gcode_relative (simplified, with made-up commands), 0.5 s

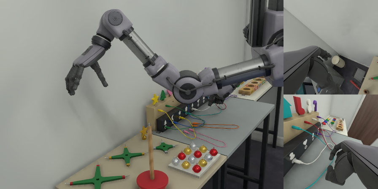R 184 -612 78, 29 -22 -93, -63 -78 -1, 6, tips 15 32 109, 22 62 109, 5 44 74, -11 40 66, -27 38 59. L 694 237 497, -6 9 -99, -86 -51 1, 96, tips 15 12 123, 26 -105 124, 5 -106 125, -16 -106 122, -40 -102 103. Base. Camera 413 1183 806, 10 -94 -34, -99 -9 -6

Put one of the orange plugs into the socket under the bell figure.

T1 G91 G1 X48.3 Y71.9 Z-2.2 A-1.8 B-1.9 C6.4 S6.4
